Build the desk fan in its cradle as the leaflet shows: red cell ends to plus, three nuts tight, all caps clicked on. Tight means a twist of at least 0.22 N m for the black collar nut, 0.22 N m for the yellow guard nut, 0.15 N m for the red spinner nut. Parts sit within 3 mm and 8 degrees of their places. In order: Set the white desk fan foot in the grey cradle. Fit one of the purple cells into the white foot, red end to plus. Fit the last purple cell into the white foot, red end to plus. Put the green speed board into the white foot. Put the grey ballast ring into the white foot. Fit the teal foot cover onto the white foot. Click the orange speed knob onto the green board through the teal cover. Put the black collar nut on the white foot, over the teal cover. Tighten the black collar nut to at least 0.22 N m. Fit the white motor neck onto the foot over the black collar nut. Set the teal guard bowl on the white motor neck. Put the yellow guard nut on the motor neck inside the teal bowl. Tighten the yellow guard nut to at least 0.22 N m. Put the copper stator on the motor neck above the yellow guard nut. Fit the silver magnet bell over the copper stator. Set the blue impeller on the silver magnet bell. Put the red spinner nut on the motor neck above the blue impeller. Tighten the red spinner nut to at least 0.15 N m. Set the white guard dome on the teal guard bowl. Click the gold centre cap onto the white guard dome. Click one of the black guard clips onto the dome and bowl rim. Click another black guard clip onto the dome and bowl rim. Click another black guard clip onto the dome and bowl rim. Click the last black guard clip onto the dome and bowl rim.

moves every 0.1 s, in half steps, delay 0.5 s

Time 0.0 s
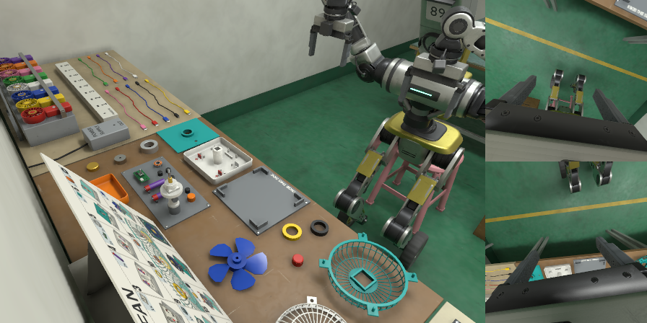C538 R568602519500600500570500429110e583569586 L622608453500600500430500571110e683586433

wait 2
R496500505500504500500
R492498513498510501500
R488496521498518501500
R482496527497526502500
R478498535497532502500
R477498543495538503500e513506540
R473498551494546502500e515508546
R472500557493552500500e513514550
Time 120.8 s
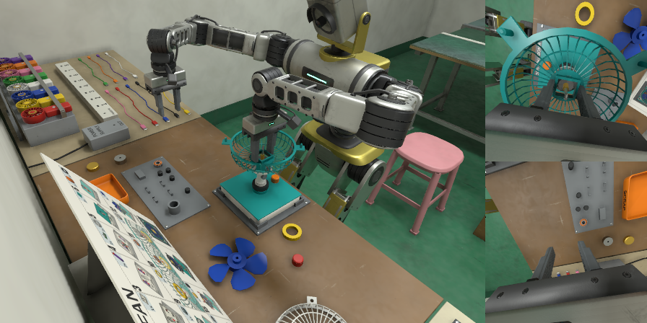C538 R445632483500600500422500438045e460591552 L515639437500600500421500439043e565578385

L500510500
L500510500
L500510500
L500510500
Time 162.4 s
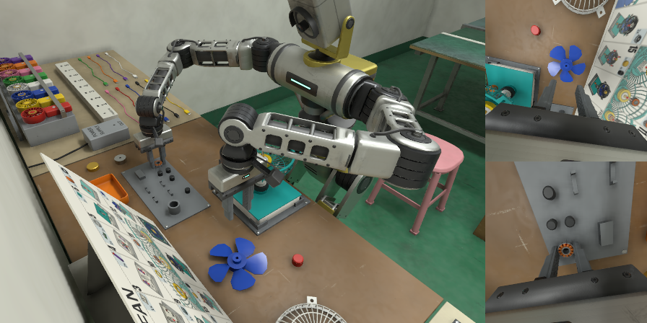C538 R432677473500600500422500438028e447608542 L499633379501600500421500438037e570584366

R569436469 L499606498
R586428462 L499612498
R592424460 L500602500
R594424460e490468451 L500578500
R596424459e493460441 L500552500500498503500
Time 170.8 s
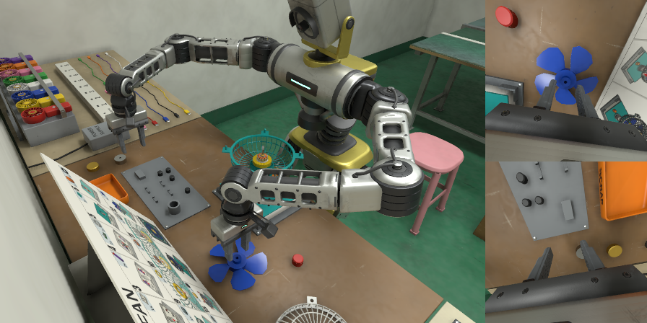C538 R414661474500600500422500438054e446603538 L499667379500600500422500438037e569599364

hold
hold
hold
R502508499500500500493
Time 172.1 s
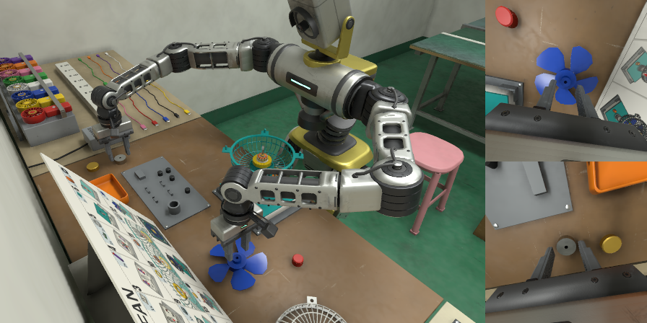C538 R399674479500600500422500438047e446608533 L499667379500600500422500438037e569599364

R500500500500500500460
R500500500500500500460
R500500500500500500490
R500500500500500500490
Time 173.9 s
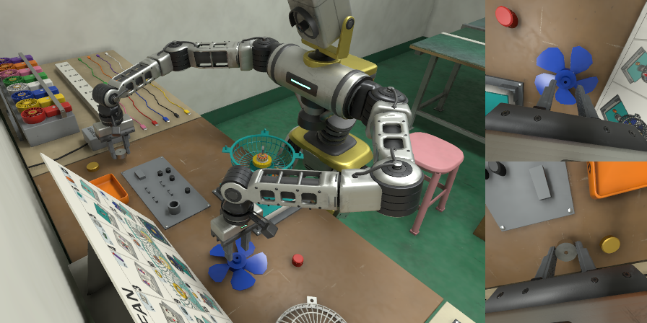C538 R402669478500600500422500438036e446606535 L499667379500600500422500438037e569599364

R613442459e496472473
R613444459
R612442458
R612442458
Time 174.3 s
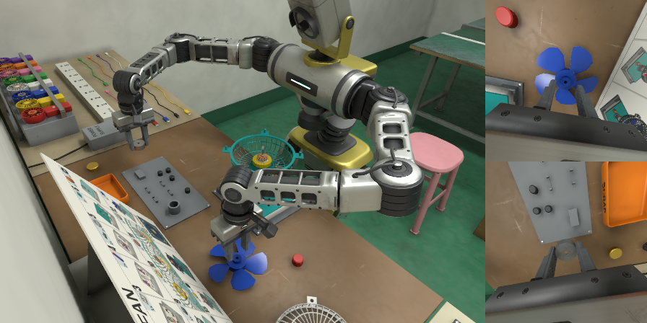C538 R423656470499600500422499438036e446601539 L499667379500600500422500438037e569599364

R612444458
R612444458
R612444460
R607450461e518456418
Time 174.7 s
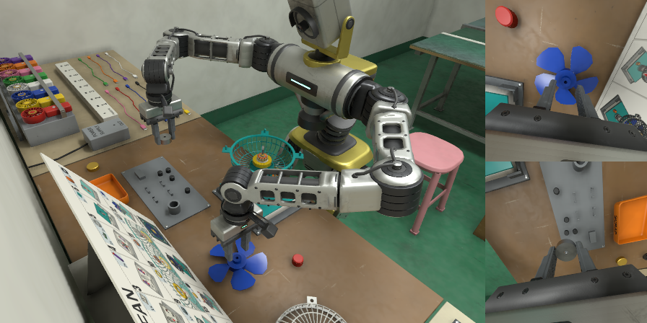C538 R446644462499600500422499438036e445596534 L499667379500600500422500438037e569599364

R606458462e526454418
R609466460
R610474459
R598482462
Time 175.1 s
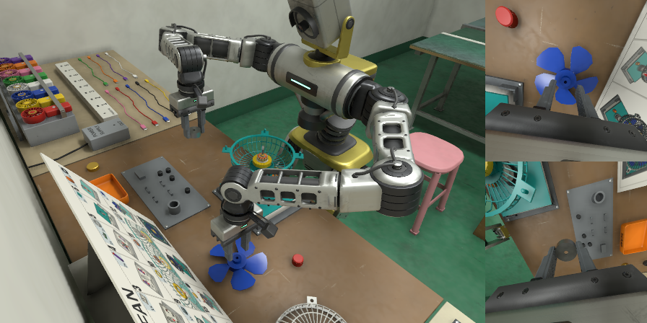C538 R470631453499600500422500438036e445589519 L499667379500600500422500438037e569599364

R581494469
R564518477
R551540481
R529552489
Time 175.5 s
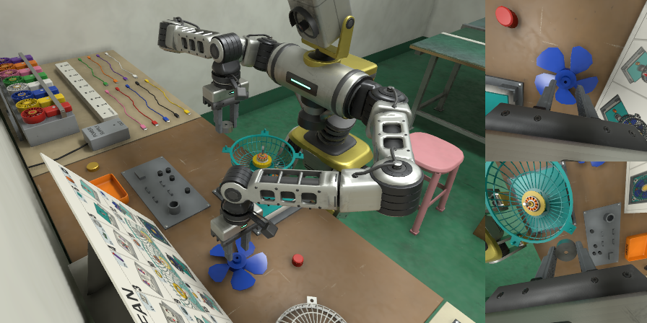C538 R493622445499600500422500438036e451580501 L499667379500600500422500438037e569599364

R509550496
R500530500
R500510500
hold
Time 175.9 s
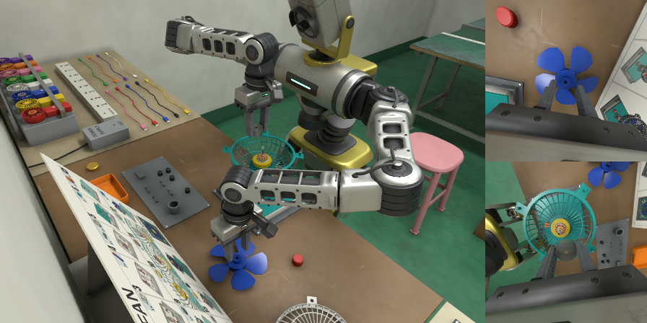C538 R512621438500600500422500438036e459576487 L499667379500600500422500438037e569599364

hold
hold
R500504500
R500508500
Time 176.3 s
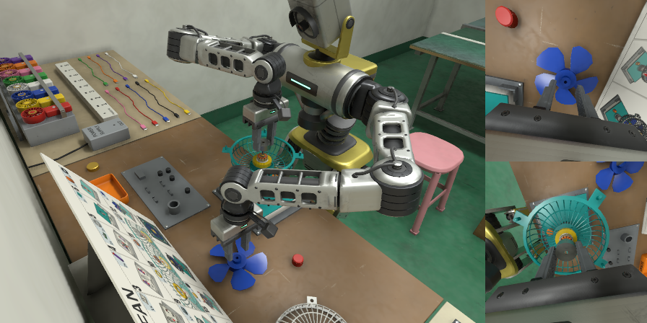C538 R515630437500600500422500438036e460580483 L499667379500600500422500438037e569599364

R498512501
R498512501
R500510500
R500510500
R500510500
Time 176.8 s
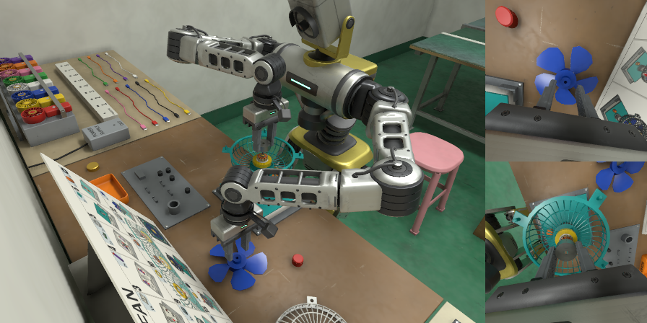C538 R515631437500600500422500438036e460580483 L499667379500600500422500438037e569599364

R500510500
R500510500
R500512500
R500510500
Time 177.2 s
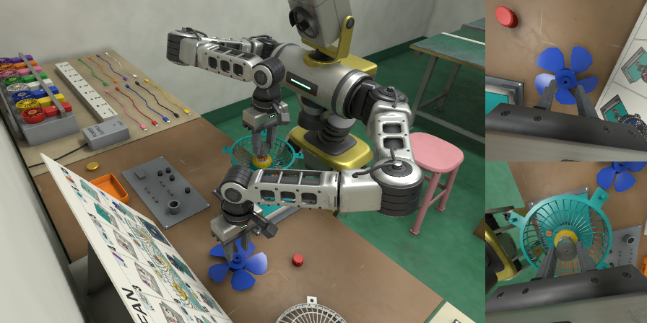C538 R515634437500600500422500438036e460581483 L499667379500600500422500438037e569599364

R500510500
R500510500
R500510500
R500508500
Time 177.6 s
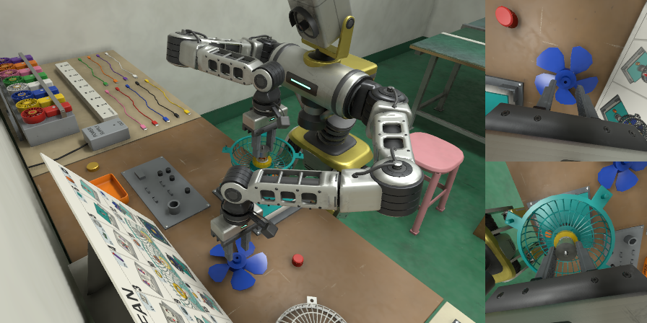C538 R515636437500600500422500438036e460582483 L499667379500600500422500438037e569599364

R500506500
R500504500
R500504500
hold
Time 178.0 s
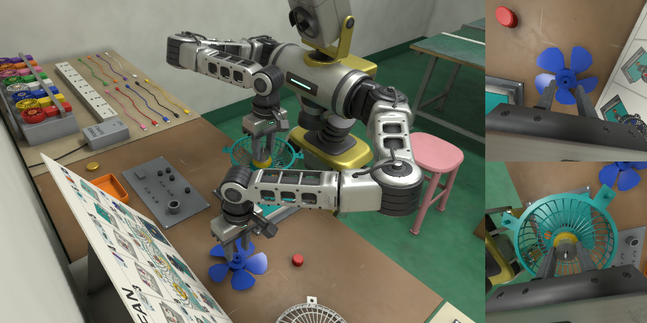C538 R515638437500600500422500438036e459584482 L499667379500600500422500438037e569599364

hold
R500502500500500500515
R500498500500500500509 L500502500
R500478500 L501514502
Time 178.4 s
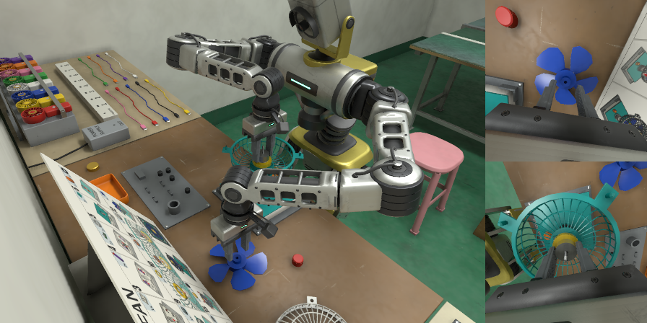C538 R515640437500600500422500438036e459584482 L499667379500600500422500438037e569599364

R498454501 L501528502
R490438503500504500500 L503536500
R479438505499508498500 L500532500
R460460509499514498500 L500520500
R439488514497520500508 L500506500500500500462
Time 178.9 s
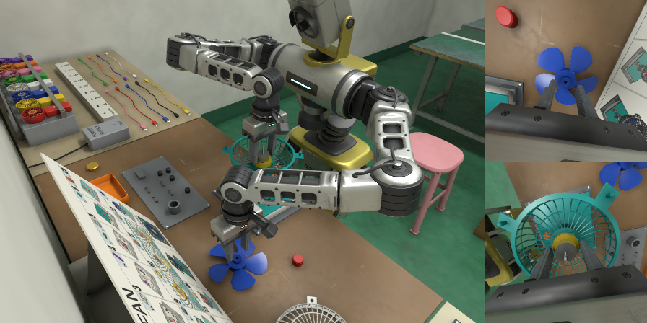C538 R515640437500600500422500438046e459585482 L499667379500600500422500438037e569599364

R421506519496526498500
R410512522495530496500
R395516525493536497500e464518591
R384522526493538497500
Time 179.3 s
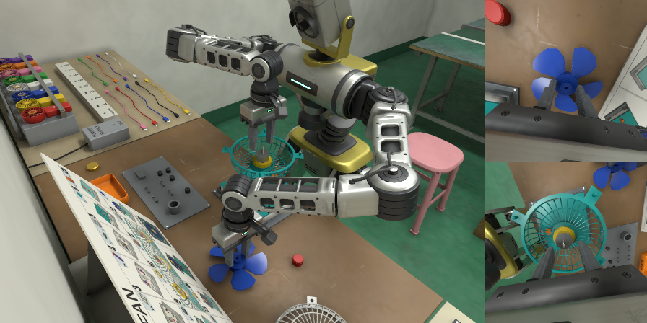C538 R513628437500600500420500440045e459579485 L500674379500600500422500438037e568602364

R380530528493540497500
R380536528494540499500
R380540528493540500500
R382542527493540500500
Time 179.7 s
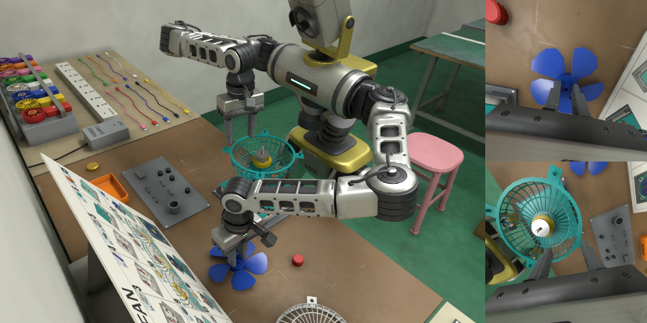C538 R497628441502600496411500455053e451582499 L500675379500600500422500438021e568602364

R382544527493540500500
R382544527492540503500
R380544528492540503500
R380542528492538503500e504516534
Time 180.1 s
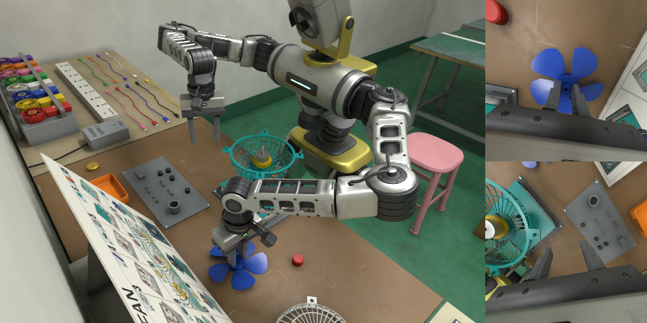C538 R472634447502600491401501483053e446588519 L500675379500600500422500438021e568602364

R379542527492538503500e504512527
R379542527493540505500
R380544528493540505500
R380544528493540505500
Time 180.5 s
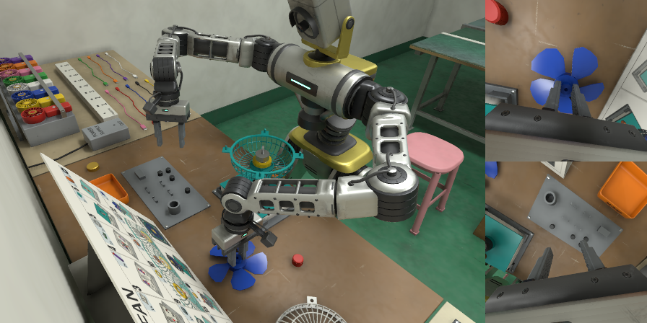C538 R447643452499599485401501512053e445595532 L500675379500600500422500438021e568602364

R380542528493540505500
R381542525495538506500
R387540524495536506500
R400536522495534506500
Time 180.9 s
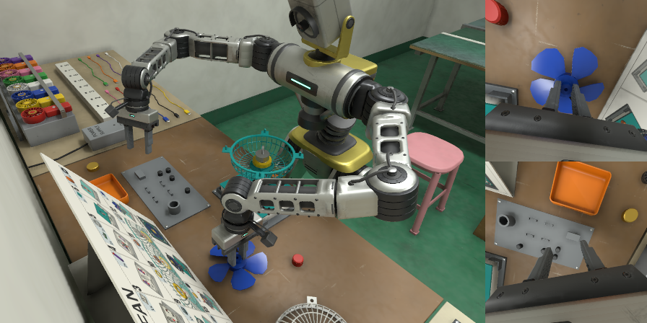C538 R421652458492598482408500540053e446598538 L500674379500600500422500438021e568602364

R430532515496524505500
R457528506498514504500
R482516498
hold
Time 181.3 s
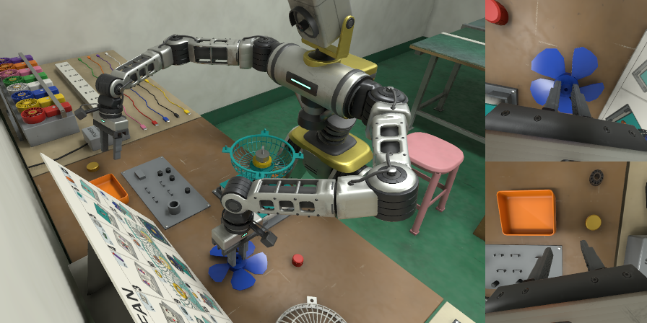C538 R396662465484597481424500565053e445603534 L500675379500600500422500438021e568602364

R500498497
hold
L500496500
L500478500
